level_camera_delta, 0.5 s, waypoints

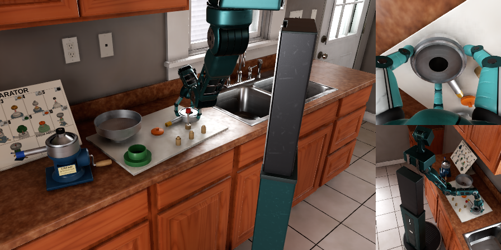R 14 709 1491, 0 100 0, -25 0 -97, 105, tips 0 -60 153, 53 30 153, -53 30 153. Base. Camera 752, 0 46 89, 100 -1 0

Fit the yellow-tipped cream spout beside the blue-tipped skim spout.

R482464489500492500486t500519499i472484497m528484497 B500500500
